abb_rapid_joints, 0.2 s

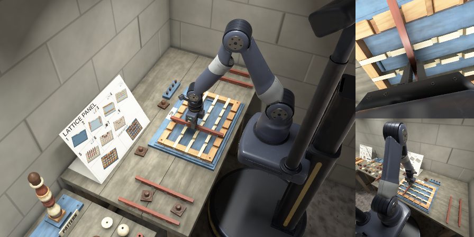R joints -10 41 109 -1 30 11, 415 64 64, 0 -1 -100, 0 -100 1, 13. Torso joints 539. Base. Camera 36 1026 1227, 30 -61 -73, -90 -43 -1
MoveAbsJ [-10.4,41.1,108.6,-0.8,30.2,11.0], vmax, fine, tool0;
g_MoveTo 12.9;
Set_torso [538.8];
Set_base [0.0,0.0,0.0];

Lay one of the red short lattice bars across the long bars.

MoveAbsJ [-10.3,42.6,108.6,-0.9,28.8,10.9], vmax, fine, tool0;
g_MoveTo 0.4;
